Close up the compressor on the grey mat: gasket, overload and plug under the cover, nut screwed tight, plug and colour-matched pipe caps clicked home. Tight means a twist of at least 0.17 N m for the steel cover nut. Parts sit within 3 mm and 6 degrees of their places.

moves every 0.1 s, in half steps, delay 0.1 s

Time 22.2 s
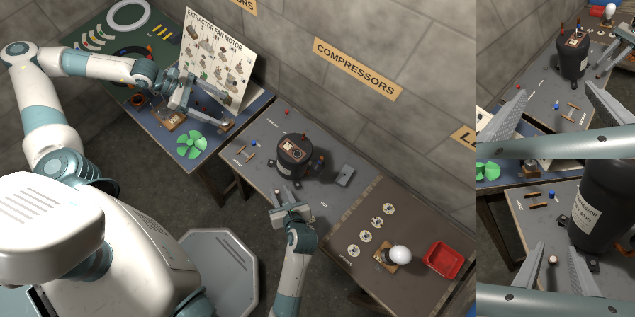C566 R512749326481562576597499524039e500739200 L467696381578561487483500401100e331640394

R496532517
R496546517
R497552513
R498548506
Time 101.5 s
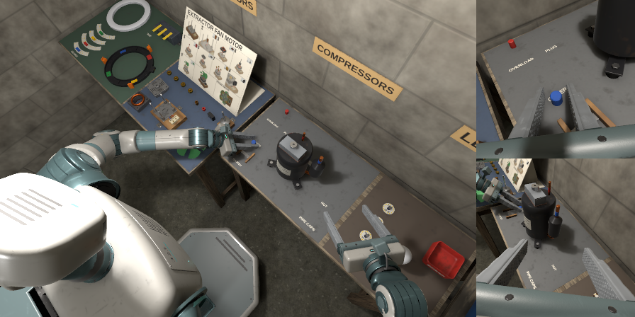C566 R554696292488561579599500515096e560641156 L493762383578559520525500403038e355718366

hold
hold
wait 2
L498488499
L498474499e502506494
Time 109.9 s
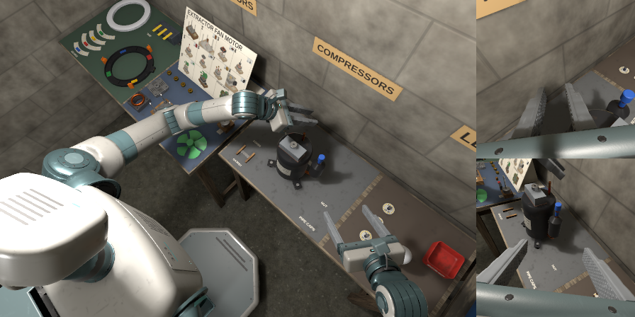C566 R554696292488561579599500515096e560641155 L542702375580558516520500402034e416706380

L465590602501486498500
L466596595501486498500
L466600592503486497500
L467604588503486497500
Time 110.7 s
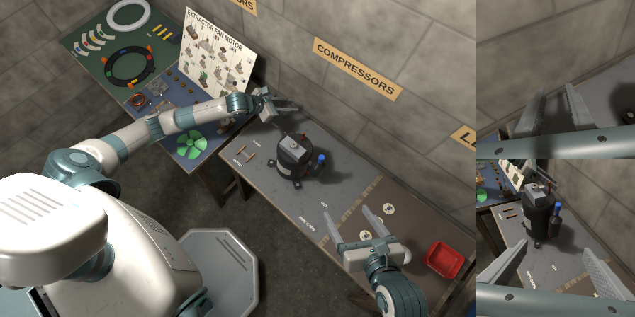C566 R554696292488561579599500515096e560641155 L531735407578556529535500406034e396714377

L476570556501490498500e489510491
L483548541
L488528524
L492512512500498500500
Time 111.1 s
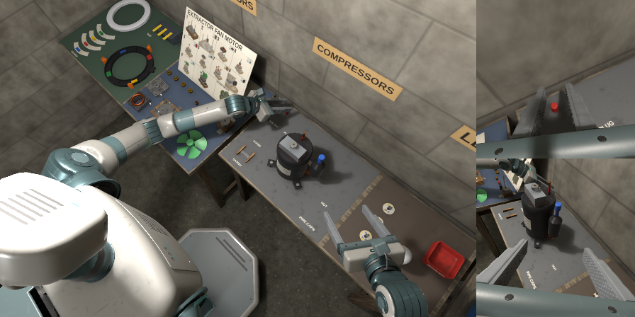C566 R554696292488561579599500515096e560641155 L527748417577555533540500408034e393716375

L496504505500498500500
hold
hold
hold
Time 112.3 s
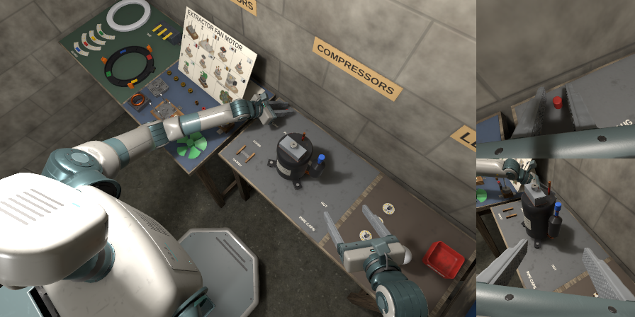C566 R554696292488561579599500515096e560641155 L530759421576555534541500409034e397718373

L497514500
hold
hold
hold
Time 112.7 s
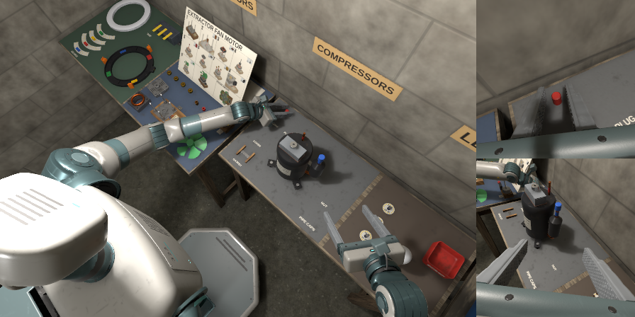C566 R554696292488561579599500515096e560641155 L530762421576555534541500409034e398719372

hold
L497498500500500500466
hold
hold
hold
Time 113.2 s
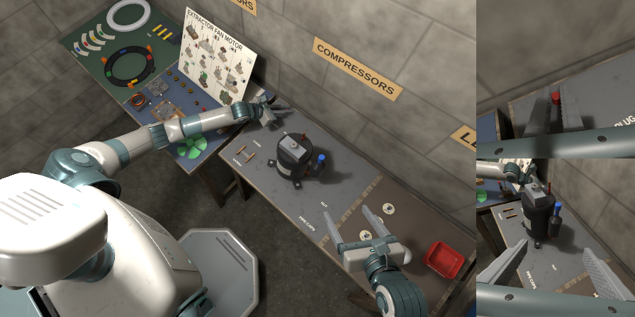C566 R554696292488561579599500515096e560641155 L530762421576555534541500409015e398719372

L497492500
L497482500
L498456493500502500500
L500424484500506500500
L503394469501510498500e488470535
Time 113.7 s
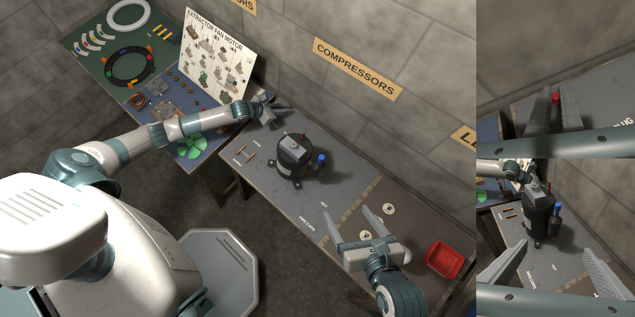C566 R554696292488561579599500515096e560641155 L530758420576555534541500409015e397718372

L506380450501512498500e490466536
L508376433500514500500
L509380418498516499500
L509384410498516499500
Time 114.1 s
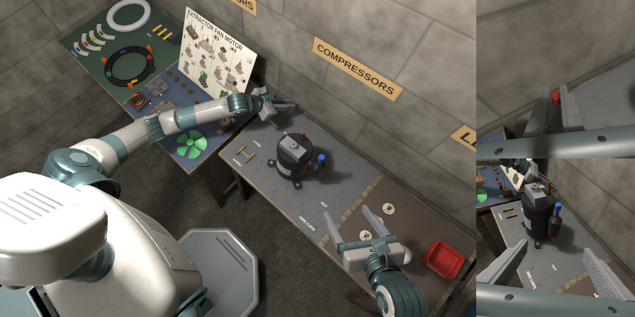C566 R554696292488561579599500515096e560641155 L532739412578555529535500406015e395714378

L510388406500516500500
L510392403500516500500
L510392400500516500500
L509396397500516500500
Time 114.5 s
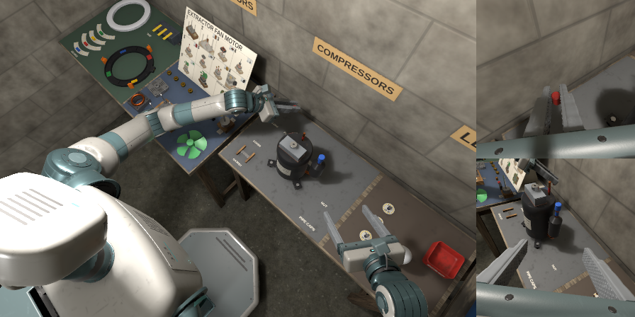C566 R554696292488561579599500515096e560641155 L534721396581554522527500404015e398710381

L508398396500518500500e545472518
L508402393500518500500e551470515
L506406389498518499500e556470511
L505418390499516502500
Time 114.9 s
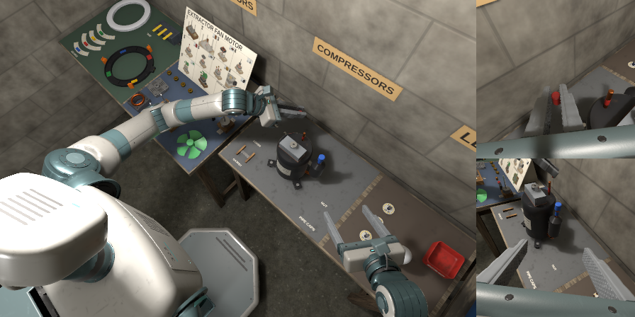C566 R554696292488561579599500515096e560641155 L536704379582555515517501402015e404706383

L502432399499514502500
L502448418500512500500
L498464441
L497480463500506500500
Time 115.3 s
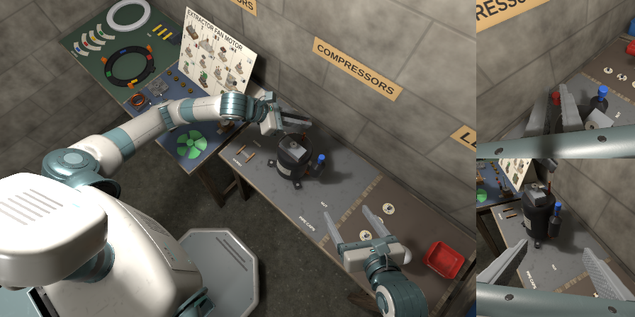C566 R554696292488561579599500515096e560641155 L537693363583555508510500400015e414703384

L497488482
hold
hold
hold
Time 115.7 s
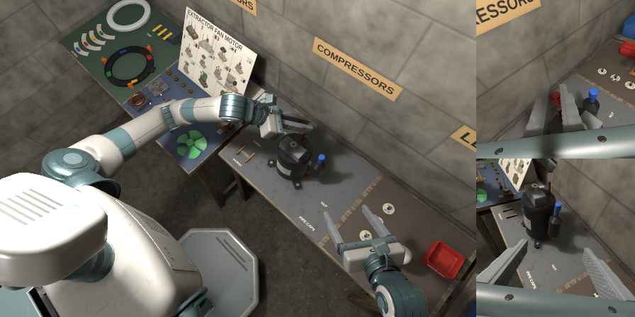C566 R554696292488561579599500515096e560641155 L537691360583555507508500400015e416702383

L497510500
L497522500
L497534500
L497538500
L497534500498500499500
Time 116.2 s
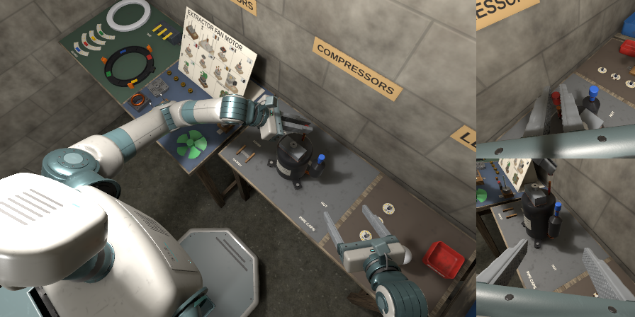C566 R554696292488561579599500515096e560641155 L537694360583555507508500400015e415704382

L496528499
L496522499
L496520499
L497518500
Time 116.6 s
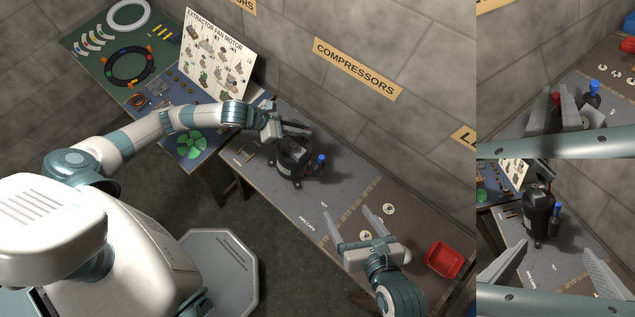C566 R554696292488561579599500515096e560641155 L537700360583555506508500400015e412707380

L497516500
hold
hold
hold
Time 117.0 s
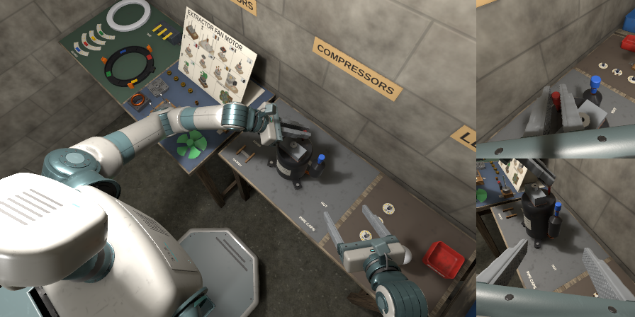C566 R554696292488561579599500515096e560641155 L537703360584555506508500400015e411708380

L497510500
L497520500
L497526500
L497532500
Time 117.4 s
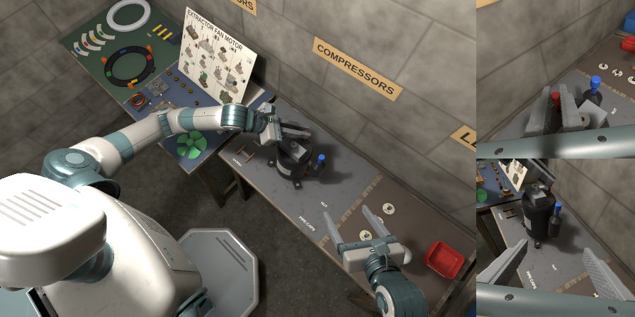C566 R554695292488561579599500515096e560641155 L537703360585553506508500400015e410709379

L497534500
hold
hold
L497520500
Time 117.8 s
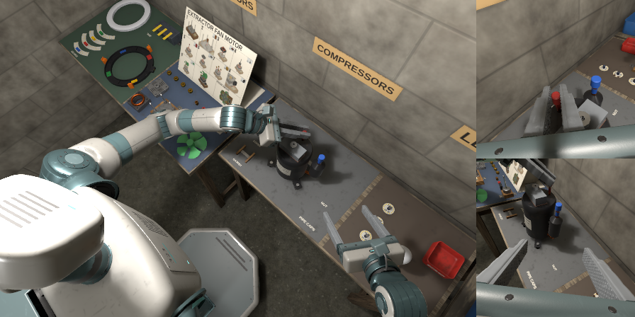C566 R554696292488561579599500515096e560641156 L537703360585552507507500400015e409710379

L497508500
L497500500
L497494500
L497492500
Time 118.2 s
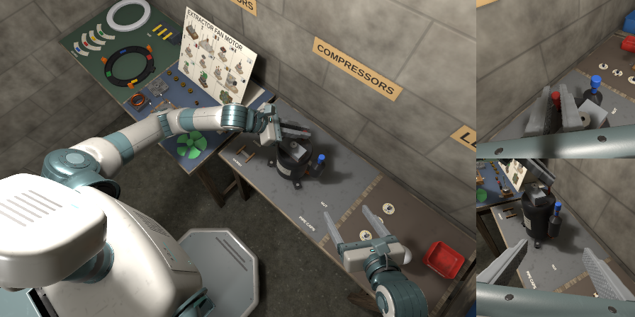C566 R554696292488561579599500515096e560641156 L537703360584554506507500400015e410709379

hold
hold
hold
L497492500501500498540
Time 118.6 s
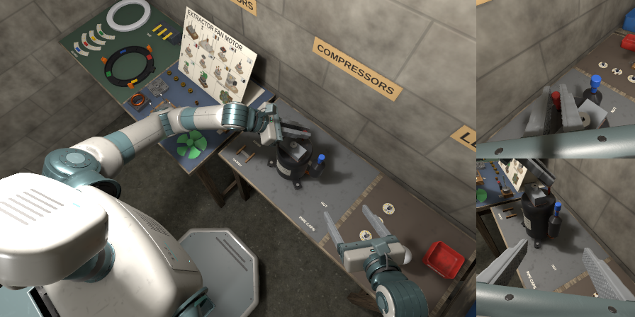C566 R554696292488561579599500514096e560641155 L537703360583555506507500400015e411708380

L497492500501500498540
L496498499500500500528
hold
hold
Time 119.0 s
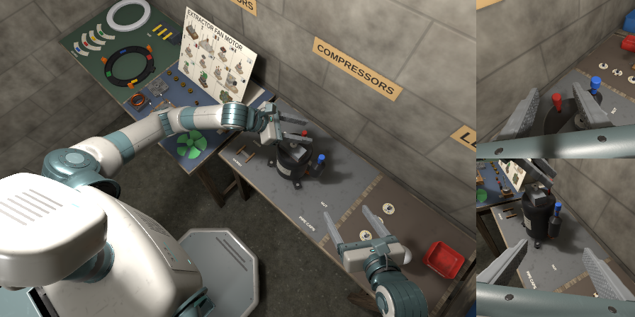C566 R554695292488561579599500515096e560641155 L537702360584555506507500400060e411708380

R497498500
L496494499
L496484499
L492462501
L482438506
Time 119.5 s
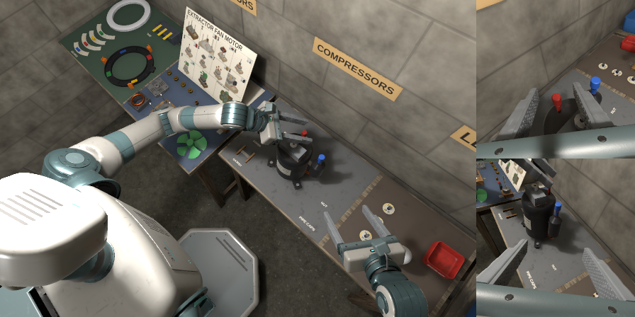C566 R554696292488561579599500515096e560641155 L537701360583555506508500400060e412708380

L460420513
L429416524e471450549
L409428530
L402444531
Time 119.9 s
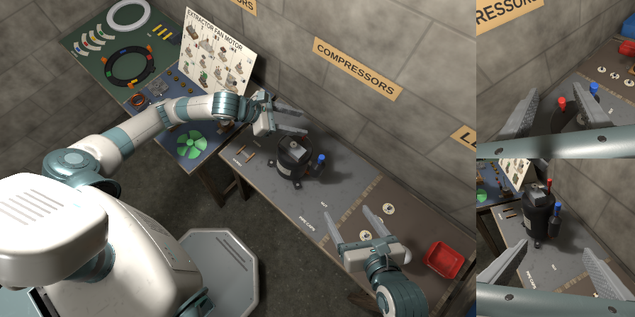C566 R554696292488561579599500515096e560641155 L528687363584555507508500400060e409700387

L415462525
L439476519
L461486511
hold
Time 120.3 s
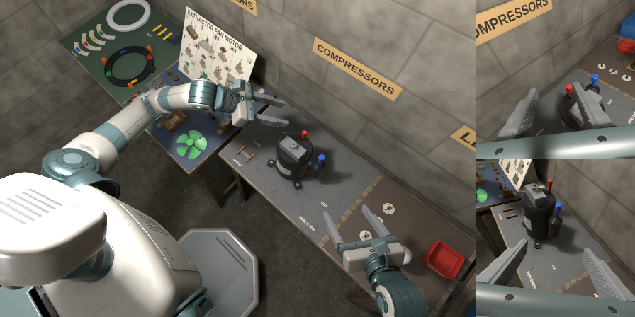C566 R554695292488561579599500515096e560641155 L517683366584555506508500400060e400697391

hold
hold
hold
hold
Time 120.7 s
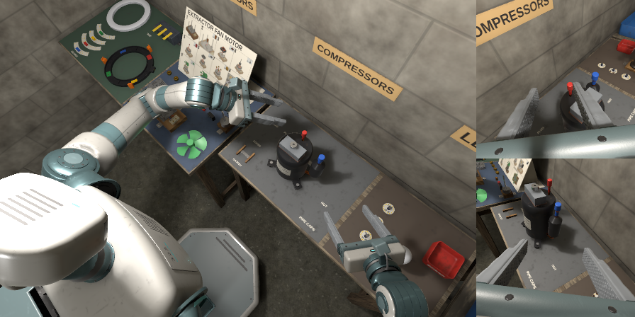C566 R554696292488561579599500515096e560641155 L515682367583555506508500400060e398696392

hold
hold
hold
hold
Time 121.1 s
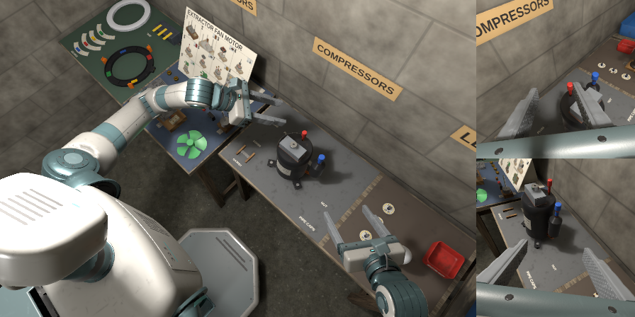C566 R554696292488561579599500515096e560641155 L515682367583555506508500400060e398696392

hold
hold
hold
hold
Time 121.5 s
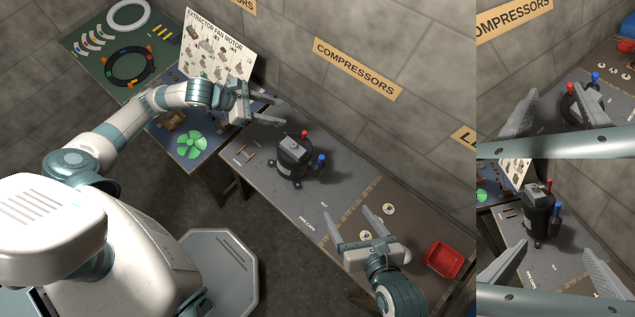C566 R554696292488561579599500515096e560641155 L515682367583555506508500400060e398696392

done
